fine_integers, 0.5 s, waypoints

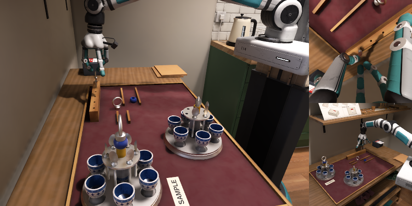R 758 -309 140, 9 -2 -100, 96 -26 9, 15, tips 0 -15 146, 112 -36 130, 9 13 147, -9 13 147, -111 -36 131. Base. Camera 937 601 431, -42 -79 -45, -89 45 4
75819,-30885,14035,24386,18607,933,1500,0,-1519,14636,11188,-3634,13010,911,1260,14658,-921,1279,14652,-11128,-3600,13072,0,0,0

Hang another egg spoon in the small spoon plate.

75910,-30861,10992,24345,18554,976,1488,0,-1591,14649,11382,-3700,12811,894,1263,14674,-891,1276,14669,-11386,-3698,12804,-7,9,1
